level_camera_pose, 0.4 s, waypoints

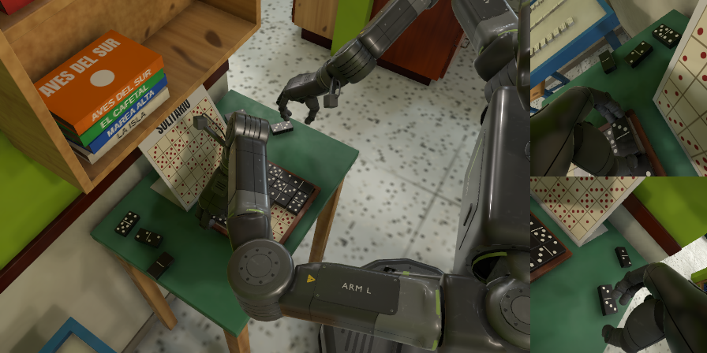R 82 810 726, 0 100 0, -94 0 34, 36, tips 15 21 124, 24 72 126, 7 72 125, -10 40 66, -21 39 60. L -105 845 489, -1 98 17, 54 -14 83, 51, tips 15 -14 124, 24 -80 125, 7 -80 125, -10 -42 56, -22 -41 51. Base. Camera 877, 0 83 56, 100 0 0
R520703432500600500406500534036t500500500i500500500m500500500r500500500l500500500 L474711372499598517554486583051t500500500i500500500m500500500r500500500l500500500 B500500500

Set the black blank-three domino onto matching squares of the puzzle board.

L474711373499598517554486583037t501486498i499509499m500508499
